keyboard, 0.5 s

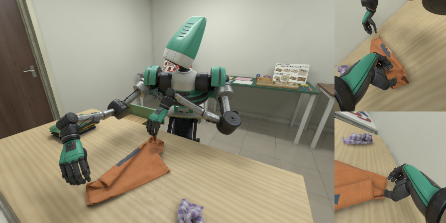R -294 427 430, 25 96 -13, 37 -22 -90, 33, tips 15 23 124, 21 71 125, 4 71 125, -12 72 122, -28 73 110. L -74 422 744, -7 100 5, 65 0 76, 34, tips 15 -23 124, 21 -71 126, 4 -71 125, -13 -72 122, -28 -73 109. Base. Camera 1286, 0 38 92, 100 1 0

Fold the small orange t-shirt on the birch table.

R> d8 r14 s14 i2 e10 j5 L> d39 r11 s66 k2 e19 l2 x1
